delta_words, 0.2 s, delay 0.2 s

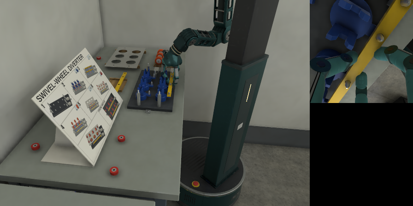R 88 581 1105, 0 100 0, 99 0 -13, 31, tips 0 -14 154, 25 14 153, -25 14 153. Base. Camera 632, 0 55 84, 100 -1 0

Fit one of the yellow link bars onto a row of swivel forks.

R away 1 tipaway 0 open 4t500488497i497499499m503499499 B500500500
